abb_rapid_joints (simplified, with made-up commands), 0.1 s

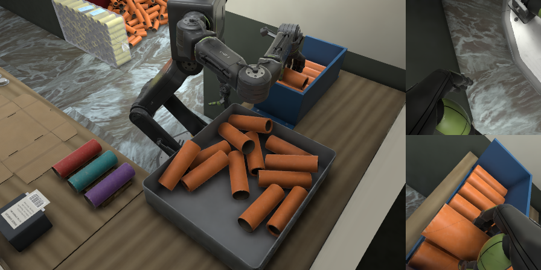R joints 86 45 -84 122 82 -68 15, 383 -79 954, -7 -15 -99, 44 88 -17, 48, tips 15 14 124, 21 76 125, 4 77 125, -13 77 121, -28 76 109. L joints -7 16 -25 28 11 -24 15, 37 344 354, -68 15 -72, -73 -9 67, 96, tips 15 12 123, 21 -106 124, 4 -106 125, -13 -107 122, -28 -104 102. Torso joints 401. Base. Camera 308 -1180 1685, -16 68 -71, 97 22 -1
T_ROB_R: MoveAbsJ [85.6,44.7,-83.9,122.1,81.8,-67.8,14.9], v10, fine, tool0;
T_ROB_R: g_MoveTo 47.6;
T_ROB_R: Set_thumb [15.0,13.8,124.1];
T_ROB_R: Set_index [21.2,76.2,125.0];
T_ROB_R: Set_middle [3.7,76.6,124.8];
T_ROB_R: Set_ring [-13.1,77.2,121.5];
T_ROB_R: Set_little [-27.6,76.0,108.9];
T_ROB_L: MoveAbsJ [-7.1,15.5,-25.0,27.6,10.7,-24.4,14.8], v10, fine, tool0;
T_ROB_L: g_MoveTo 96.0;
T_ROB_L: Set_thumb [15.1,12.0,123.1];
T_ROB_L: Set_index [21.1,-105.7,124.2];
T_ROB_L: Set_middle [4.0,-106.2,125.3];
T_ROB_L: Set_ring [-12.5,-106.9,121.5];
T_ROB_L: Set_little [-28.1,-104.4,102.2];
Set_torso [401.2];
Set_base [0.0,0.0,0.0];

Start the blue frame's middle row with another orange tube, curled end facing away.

T_ROB_R: MoveAbsJ [85.1,45.2,-84.1,122.1,81.5,-67.4,14.1], v20, fine, tool0;
T_ROB_R: g_MoveTo 32.9;
T_ROB_R: Set_thumb [14.5,22.3,123.6];
T_ROB_R: Set_index [21.2,72.7,125.0];
T_ROB_R: Set_middle [3.8,74.1,124.3];
T_ROB_R: Set_ring [-12.6,75.7,121.4];
T_ROB_R: Set_little [-27.8,74.7,108.9];
T_ROB_L: Set_thumb [15.0,12.0,123.1];
Set_base [0.0,0.1,0.0];
